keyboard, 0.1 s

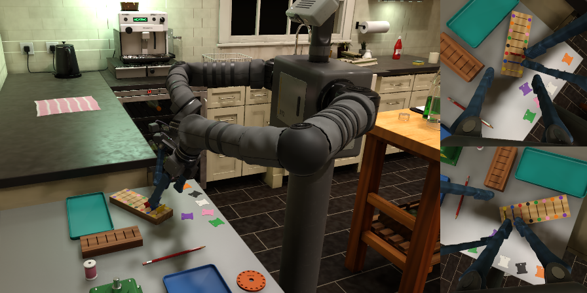R -169 545 1060, -29 88 -38, -78 1 62, 8. L -145 549 1003, -38 88 29, 58 -2 81, 92. Camera 1493, 1 37 93, 100 -2 0

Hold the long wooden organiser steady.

R> a1 f4 s1 L> f3
